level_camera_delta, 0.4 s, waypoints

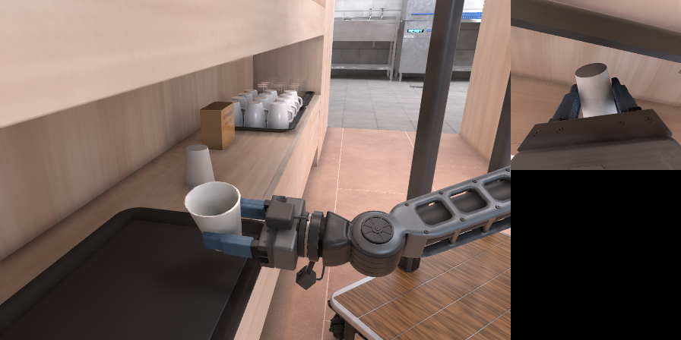R -55 276 503, -96 0 28, -26 37 -89, 56. Camera 370, 0 35 94, 100 1 0

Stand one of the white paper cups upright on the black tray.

R488505451458497511497
